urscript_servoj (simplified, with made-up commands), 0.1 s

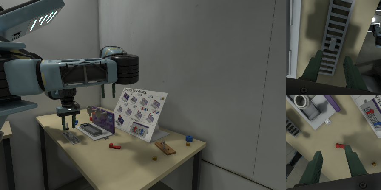R joints 125 38 -80 99 96 -103 13, 516 -186 254, 1 -1 -100, 75 -66 1, 42. L joints 107 20 -92 109 78 -89 -15, 416 32 65, 0 1 -100, -97 25 1, 40. Torso joints 378. Base. Camera -74 -770 376, 84 52 -14, 53 -85 1
right: servoj([2.1794, 0.6672, -1.3976, 1.7290, 1.6759, -1.7890, 0.2254])
right: rq_move(157)
left: servoj([1.8718, 0.3441, -1.6087, 1.9024, 1.3535, -1.5470, -0.2535])
left: rq_move(162)
set_torso([0.378])
set_base([0.000, 0.000, 0.0000])

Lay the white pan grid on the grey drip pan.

right: servoj([2.1609, 0.8254, -1.4264, 1.7895, 1.6646, -1.7573, 0.2887])
left: servoj([1.8721, 0.3445, -1.6096, 1.9030, 1.3537, -1.5466, -0.2618])
